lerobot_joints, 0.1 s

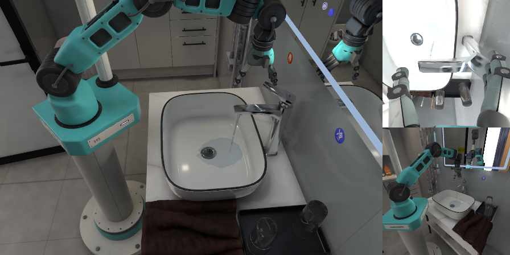R joints -46 47 60 0 73 -8, 445 436 322, 0 0 -100, 58 81 0, 106, tips 0 -64 122, 19 62 123, 0 62 123, -19 62 123. Camera 796 -212 859, -48 48 -73, 71 70 0
{"j1.pos": -45.7, "j2.pos": 47.1, "j3.pos": 60.3, "j4.pos": -0.4, "j5.pos": 72.5, "j6.pos": -8.3, "grip.pos": 100, "thumb_x.pos": 0.0, "thumb_y.pos": -63.8, "thumb_z.pos": 121.9, "index_x.pos": 19.3, "index_y.pos": 62.4, "index_z.pos": 123.3, "middle_x.pos": 0.0, "middle_y.pos": 62.4, "middle_z.pos": 123.3, "ring_x.pos": -19.3, "ring_y.pos": 62.4, "ring_z.pos": 123.3}

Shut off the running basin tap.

{"j1.pos": -45.7, "j2.pos": 47.5, "j3.pos": 61.9, "j4.pos": -0.3, "j5.pos": 70.4, "j6.pos": -8.2, "grip.pos": 100, "thumb_x.pos": 0.0, "thumb_y.pos": -63.8, "thumb_z.pos": 121.9, "index_x.pos": 19.3, "index_y.pos": 62.3, "index_z.pos": 123.3, "middle_x.pos": 0.0, "middle_y.pos": 62.3, "middle_z.pos": 123.3, "ring_x.pos": -19.3, "ring_y.pos": 62.3, "ring_z.pos": 123.3}
